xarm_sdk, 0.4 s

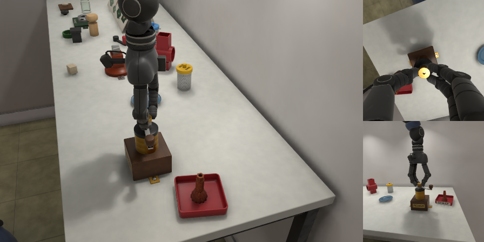R 680 -484 157, 0 0 -100, 56 83 0, 19, tips 0 -22 176, 15 20 178, -15 19 178. Base. Camera 408 -1071 618, 43 68 -59, 85 -53 2
arm.set_servo_cartesian([679.7, -483.7, 156.6, 179.9, -0.1, 146.0])
arm.set_gripper_position(107)
arm.move_thumb(0.0, -22.5, 176.2)
arm.move_index(15.2, 19.6, 177.9)
arm.move_middle(-15.2, 18.8, 177.8)
base.move(0.0, 0.0, 0.0)

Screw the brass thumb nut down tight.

arm.set_servo_cartesian([678.3, -482.3, 156.8, 179.6, -0.4, 101.2])
arm.set_gripper_position(22)
arm.move_thumb(0.0, -14.3, 173.2)
arm.move_index(15.2, 14.8, 176.0)
arm.move_middle(-15.2, 14.1, 175.8)
